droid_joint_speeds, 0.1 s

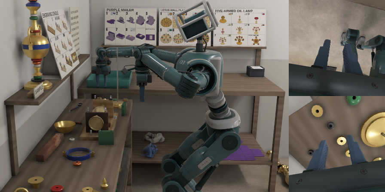R joints 98 35 -98 56 -83 91 125, 600 -306 867, 0 -1 -100, -97 25 0, 38. L joints 108 78 -82 126 -71 109 -129, 320 321 953, -1 0 -100, 0 -100 0, 26. Torso joints 257. Base. Camera 257 2059 1420, 3 -97 -25, -100 -3 1

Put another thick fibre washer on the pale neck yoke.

[-0.20, 0.01, -0.05, -0.16, -0.07, -0.22, 0.21, 0.65, 0.00, 0.00, 0.00, 0.00, 0.00, 0.00, 0.00, 0.76, 0.000, 0.000, 0.000, 0.00]
